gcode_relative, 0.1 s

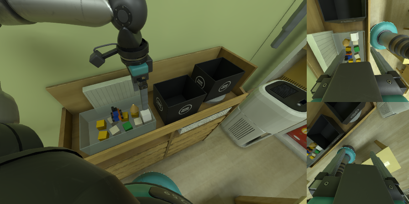R 450 -191 383, 0 0 -100, 0 -100 0, 80. L 295 161 221, 1 0 -100, -71 -71 -1, 80. Camera 81 28 499, 58 23 -78, 37 -93 0

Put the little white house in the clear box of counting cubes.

M2
